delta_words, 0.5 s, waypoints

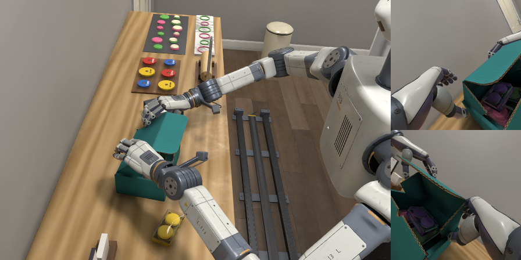R -80 779 985, -56 75 -36, -69 -66 -30, 48, tips 15 16 124, 21 81 126, 4 79 125, -12 78 121, -27 81 110. L -116 738 779, -39 78 49, 62 61 -49, 79, tips 15 2 124, 21 -92 126, 4 -91 125, -12 -92 122, -27 -89 109. Camera 893, 4 62 78, 100 -7 0

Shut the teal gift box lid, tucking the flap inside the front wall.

R right 1 down 3 away 2 tipaway 0 close 3t501499500i500493499r500500500l500500500 L right 25 up 91 away 27 tipnear 5 ccw 12 tipright 18 close 4t500497500i500500500m500500500r500500500l499496498
